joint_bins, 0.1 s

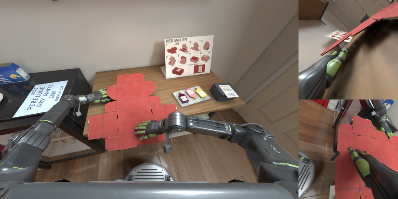R joints 46 37 -77 127 47 -66 10, 298 -22 811, -1 -9 -100, 28 95 -10, 31, tips 56 104 74, 27 143 97, 4 155 98, -18 146 96, -40 122 87. L joints 39 44 -40 48 132 -62 -107, 570 317 792, 36 -39 -85, -34 79 -51, 29, tips 55 -104 74, 27 -144 97, 4 -153 102, -17 -142 101, -40 -124 85. Torso joints 413. Base. Head 0 50. Camera 98 1 1377, 64 0 -77, 0 -100 0

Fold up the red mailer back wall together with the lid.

128 128 128 129 128 127 129 80 128 128 128 128 128 128 128 128 129 128 128 128 128 128 128 129 121 131 122 130 127 122 77 128 128 128 128 128 128 128 128 128 128 128 128 128 128 128 128 128 128 128 128 128
